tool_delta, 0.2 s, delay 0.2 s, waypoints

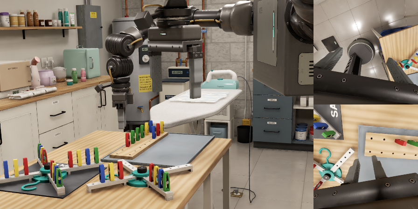R -135 331 1480, 0 100 0, 7 0 100, 31. L 32 114 812, 0 100 0, -58 0 81, 110. Base. Camera 469, -1 17 98, 100 3 0

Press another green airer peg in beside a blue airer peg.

R487601510500500512500 L499499500500500501500 B500500500
